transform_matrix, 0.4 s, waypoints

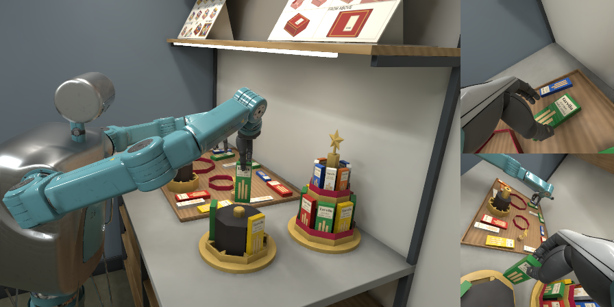R 615 -34 228, 0 0 -100, 19 98 0, 11, tips 16 33 124, 21 59 126, 4 59 126. L 561 647 58, 15 11 -98, 60 -80 0, 61, tips 15 -9 124, 21 -85 126, 4 -85 125. Base. Camera 527 -943 568, 5 95 -32, 100 -4 3
right matrix: -0.982 0.189 0.001 0.615 0.189 0.982 0.002 -0.034 -0.001 0.002 -1.000 0.228; gripper: 0.011; thumb: 0.016 0.033 0.124; index: 0.021 0.059 0.126; middle: 0.004 0.059 0.126
left matrix: 0.784 0.603 0.149 0.561 0.593 -0.798 0.112 0.647 0.186 0.001 -0.983 0.058; gripper: 0.061; thumb: 0.015 -0.009 0.124; index: 0.021 -0.085 0.126; middle: 0.004 -0.085 0.125
base: 0.000 0.000 0.000

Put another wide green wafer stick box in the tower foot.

right matrix: -0.982 0.189 0.000 0.614 0.189 0.982 -0.006 -0.038 -0.001 -0.006 -1.000 0.192; gripper: 0.000; thumb: 0.016 0.044 0.121; index: 0.021 0.052 0.123; middle: 0.004 0.056 0.124
left matrix: 0.777 0.612 0.150 0.567 0.600 -0.791 0.117 0.651 0.190 -0.001 -0.982 0.024; gripper: 0.062; thumb: 0.015 -0.008 0.124
